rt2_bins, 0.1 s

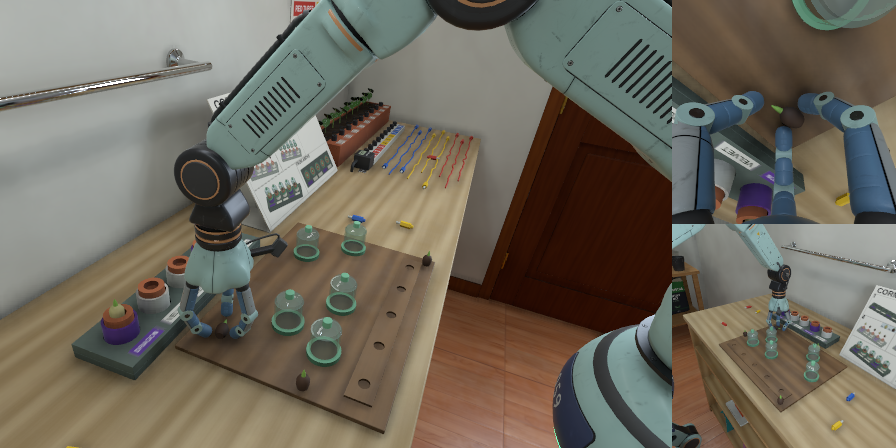R 562 62 25, 0 0 -100, -39 92 0, 36, tips 0 -30 147, 21 12 148, -21 12 148. Base. Camera 279 454 481, 26 -83 -49, -93 -35 11

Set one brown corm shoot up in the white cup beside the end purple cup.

0 128 128 128 128 128 128 200 128 128 128 127 128 128 129 127 127 128 128 128
